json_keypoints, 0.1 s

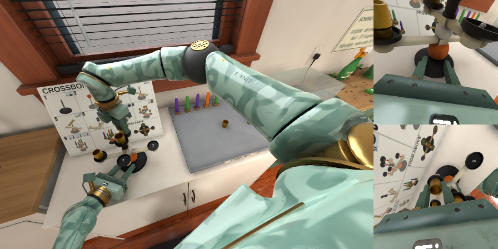R 579 -53 148, 0 1 -100, -91 -41 -1, 29. L 499 0 27, 57 -76 -30, -80 -60 0, 41. Base. Head -37 48. Camera 152 -47 552, 54 -40 -74, -60 -80 0
{"right": {"points": [578.4, -53.9, 268.1, 601.1, -43.1, 148.3, 556.4, -63.1, 148.0]}, "left": {"points": [430.8, 91.3, 62.7, 475.0, -18.6, 26.9, 523.8, 17.8, 26.9]}, "base": [0.0, 0.0, 0.000], "head": [-0.639, 0.833]}

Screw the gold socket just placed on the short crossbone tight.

{"right": {"points": [580.5, -54.2, 266.7, 590.6, -53.5, 146.7, 570.6, -52.3, 146.7]}, "left": {"points": [431.3, 90.4, 56.5, 475.1, -18.8, 18.0, 523.4, 17.3, 18.0]}, "head": [-0.638, 0.834]}
